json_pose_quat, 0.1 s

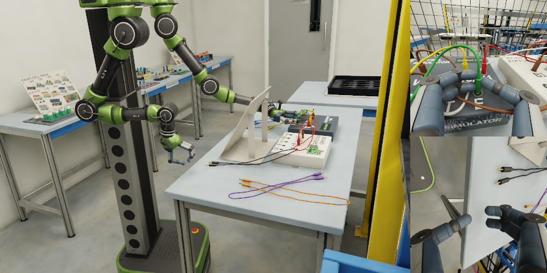R 256 -218 896, 54 0 -84, 84 -1 54, 21, tips 0 -20 130, 12 18 131, -12 18 130. L 745 215 942, 91 -39 -14, -40 -92 -5, 5, tips 0 11 129, 12 -10 130, -12 -11 131. Base. Camera 629 -1438 1505, -21 91 -36, 98 20 -7
{"right": {"position": [0.256, -0.218, 0.896], "rotation": [0.201, 0.681, 0.675, 0.200], "gripper": 0.021, "thumb": [0.000, -0.020, 0.130], "index": [0.012, 0.018, 0.131], "middle": [-0.012, 0.018, 0.130]}, "left": {"position": [0.745, 0.215, 0.942], "rotation": [0.114, 0.736, -0.171, 0.645], "gripper": 0.005, "thumb": [0.000, 0.011, 0.129], "index": [0.012, -0.010, 0.130], "middle": [-0.012, -0.011, 0.131]}, "base": [0.000, 0.000, 0.000]}

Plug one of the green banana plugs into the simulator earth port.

{"right": {"rotation": [0.200, 0.682, 0.675, 0.200], "middle": [-0.012, 0.019, 0.130]}, "left": {"position": [0.743, 0.215, 0.939], "rotation": [0.114, 0.728, -0.170, 0.654], "gripper": 0.000, "thumb": [0.000, -0.006, 0.116], "index": [0.012, 0.004, 0.123], "middle": [-0.012, 0.004, 0.122]}}
